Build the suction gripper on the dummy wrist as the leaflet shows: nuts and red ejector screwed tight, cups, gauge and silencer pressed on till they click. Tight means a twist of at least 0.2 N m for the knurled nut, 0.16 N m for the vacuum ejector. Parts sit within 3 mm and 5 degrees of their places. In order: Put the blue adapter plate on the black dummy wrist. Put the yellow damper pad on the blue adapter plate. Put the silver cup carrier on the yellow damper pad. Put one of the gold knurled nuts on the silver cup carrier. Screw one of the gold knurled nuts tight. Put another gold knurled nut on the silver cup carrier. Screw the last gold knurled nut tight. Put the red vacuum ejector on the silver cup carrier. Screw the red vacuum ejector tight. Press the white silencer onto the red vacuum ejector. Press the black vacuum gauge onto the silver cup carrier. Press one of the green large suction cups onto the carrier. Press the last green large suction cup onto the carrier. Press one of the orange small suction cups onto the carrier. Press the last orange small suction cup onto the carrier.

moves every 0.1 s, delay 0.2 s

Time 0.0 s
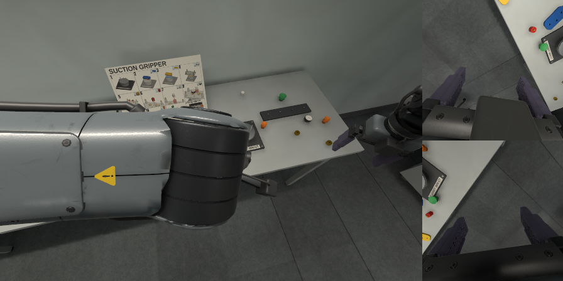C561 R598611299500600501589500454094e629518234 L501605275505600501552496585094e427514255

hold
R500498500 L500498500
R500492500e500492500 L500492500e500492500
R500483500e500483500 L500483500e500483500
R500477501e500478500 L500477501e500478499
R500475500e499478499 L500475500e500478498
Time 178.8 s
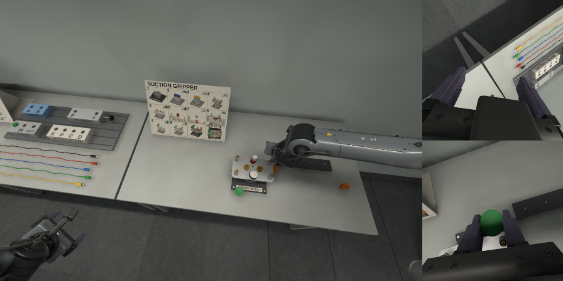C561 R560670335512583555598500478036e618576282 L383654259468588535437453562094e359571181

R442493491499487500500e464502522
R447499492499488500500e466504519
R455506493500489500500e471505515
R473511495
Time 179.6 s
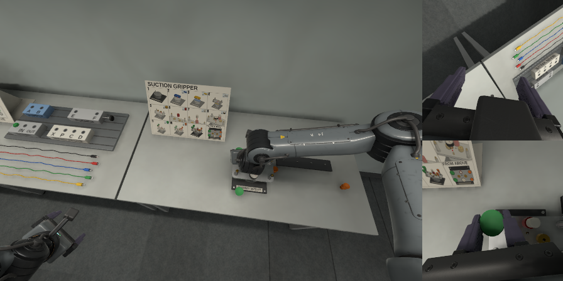C561 R528672330499583556600499503037e597580295 L383655259468588535437453562094e359571181

hold
R500500500
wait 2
R500503500
R500505500
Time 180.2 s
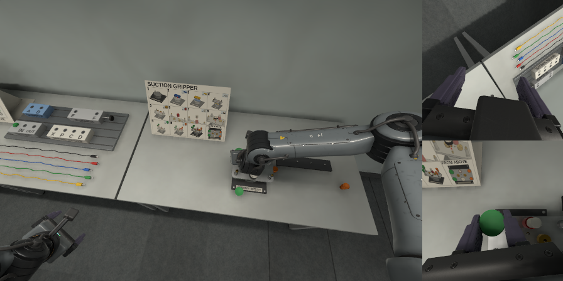C561 R528672330499583556600500503038e597580295 L383655259468588535437453562094e359571180

R500505500
R500503500
R500502500
R500503500
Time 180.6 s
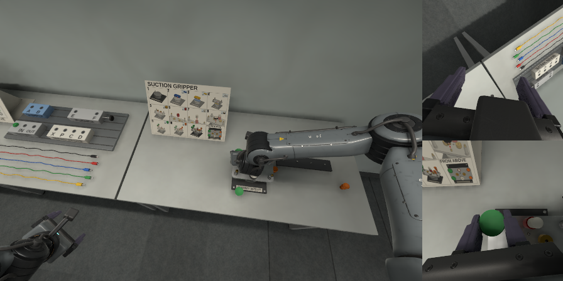C561 R528674330499583556600500503039e597581294 L383655259468588535437453562094e359571180

R500503500
R500504499
R500505499
hold
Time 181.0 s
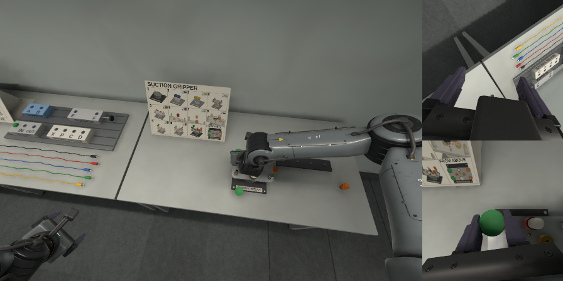C561 R528675330499583556600500503039e597582294 L383655259468588535437453562094e359571180

hold
R500500500
hold
hold
R500500500500500500490
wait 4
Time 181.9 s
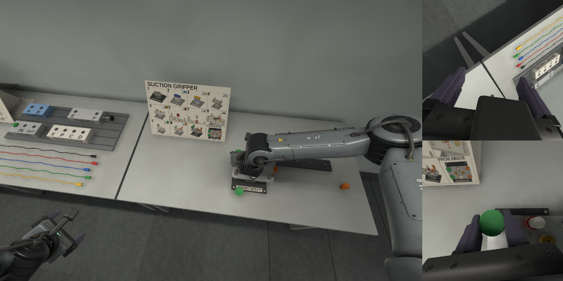C561 R528676330499583556600500503039e597582294 L383655259468588535437453562094e359571180

hold
R500502500
R500505500
R500507500
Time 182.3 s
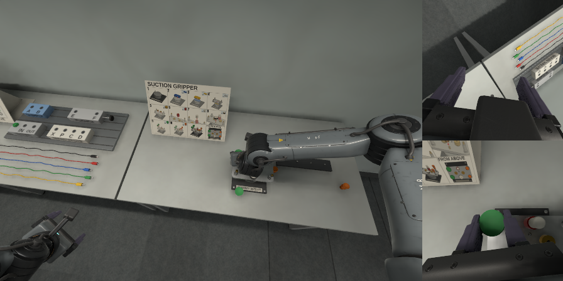C561 R528676330499583556600500503038e597582294 L383655259468588535437453562094e359571180

R500509499
R500511499
hold
hold
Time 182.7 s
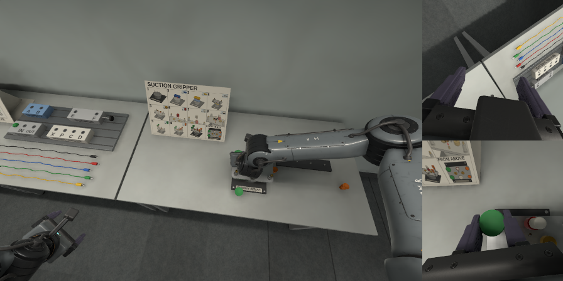C561 R528677330498582557600500503038e597583294 L383655259468588535437453562094e359571180

R500506499
R500502499
R500500499
R500498500
hold
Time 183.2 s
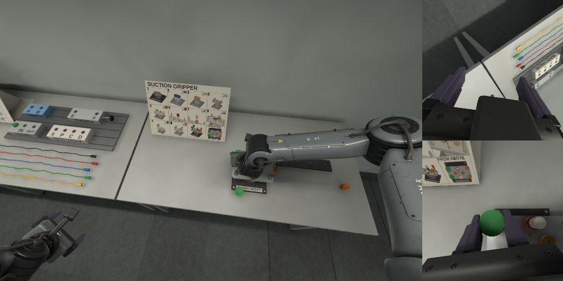C561 R528677330499583556600500503038e597583294 L383655259468588535437453562094e359571180

hold
R499498500500500500513
hold
hold
